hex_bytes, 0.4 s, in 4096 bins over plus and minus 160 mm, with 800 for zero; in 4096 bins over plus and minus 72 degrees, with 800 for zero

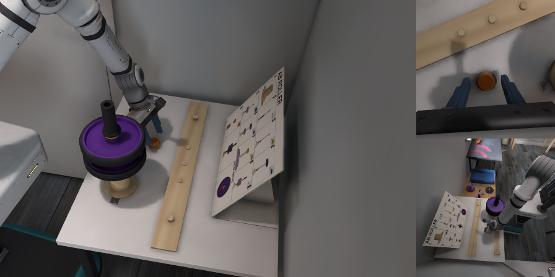R -111 901 837, 30 94 -14, -44 0 -90, 54. Camera 952, 5 73 68, 100 -7 0

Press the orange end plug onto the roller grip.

7BB7FE8A98008008009F3
